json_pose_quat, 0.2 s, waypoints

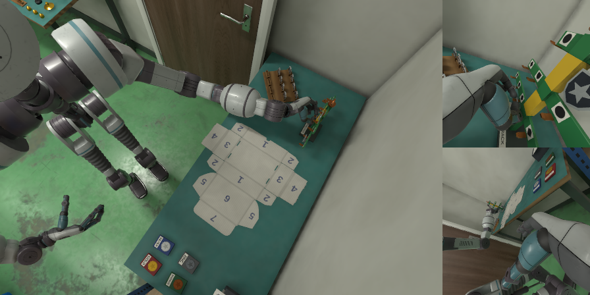R 236 -210 85, -56 83 -3, 81 53 -26, 119, tips 21 -14 152, 30 130 154, 6 130 155. L 624 849 71, 75 32 -57, 42 -91 4, 3, tips 24 -41 133, 27 -75 136, 9 -55 84. Base. Camera 739 139 1183, -26 22 -94, 67 75 0
{"right": {"position": [0.236, -0.210, 0.085], "rotation": [0.653, -0.418, -0.582, -0.245], "gripper": 0.119, "thumb": [0.021, -0.014, 0.152], "index": [0.030, 0.130, 0.154], "middle": [0.006, 0.130, 0.155]}, "left": {"position": [0.624, 0.849, 0.071], "rotation": [0.083, -0.865, -0.198, -0.454], "gripper": 0.003, "thumb": [0.024, -0.041, 0.133], "index": [0.027, -0.075, 0.136], "middle": [0.009, -0.055, 0.084]}, "base": [0.000, 0.000, 0.000]}

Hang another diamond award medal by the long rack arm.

{"left": {"thumb": [0.024, -0.042, 0.133], "index": [0.027, -0.074, 0.136], "middle": [0.009, -0.055, 0.091]}}
